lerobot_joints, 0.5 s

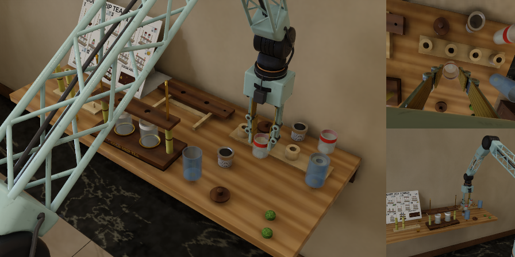R joints 12 56 91 0 33 0, 868 -183 86, 0 0 -100, -21 -98 0, 51. Torso joints 162. Base. Camera -164 -387 957, 72 30 -63, 39 -92 0
{"j1.pos": 12.3, "j2.pos": 56.1, "j3.pos": 91.0, "j4.pos": 0.1, "j5.pos": 32.8, "j6.pos": -0.5, "grip.pos": 29, "t1.pos": 162.1, "forward.pos": 0.0, "left.pos": 0.0, "turn_left.pos": 0.0}

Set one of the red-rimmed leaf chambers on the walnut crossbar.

{"j1.pos": 12.0, "j2.pos": 53.2, "j3.pos": 91.4, "j4.pos": 0.1, "j5.pos": 35.3, "j6.pos": -0.1, "grip.pos": 23, "t1.pos": 162.1, "forward.pos": 0.1, "left.pos": 0.0, "turn_left.pos": 0.0}
